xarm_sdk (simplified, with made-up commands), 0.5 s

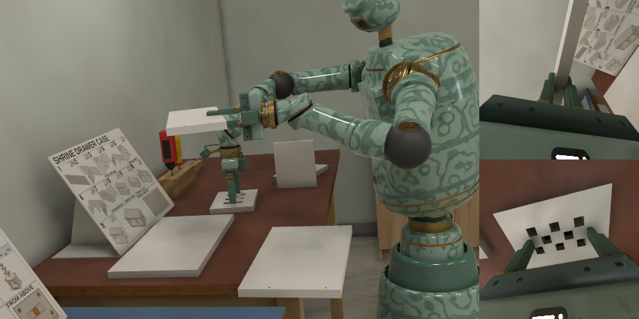R 579 -34 829, 1 0 -100, -6 -100 0, 100. L 581 311 1116, 100 -9 1, 1 1 -100, 17. Base. Camera 432 1663 1297, 7 -98 -21, -99 -5 -11
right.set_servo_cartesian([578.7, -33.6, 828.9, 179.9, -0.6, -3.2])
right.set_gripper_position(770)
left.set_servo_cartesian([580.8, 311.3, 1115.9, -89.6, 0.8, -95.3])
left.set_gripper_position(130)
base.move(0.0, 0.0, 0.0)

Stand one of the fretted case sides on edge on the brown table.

right.set_servo_cartesian([521.9, -17.3, 818.4, 179.9, -0.2, -4.4])
right.set_gripper_position(771)
left.set_servo_cartesian([581.4, 311.1, 1117.4, -89.1, 0.6, -95.3])
left.set_gripper_position(0)
base.move(-0.1, 0.0, 0.0)
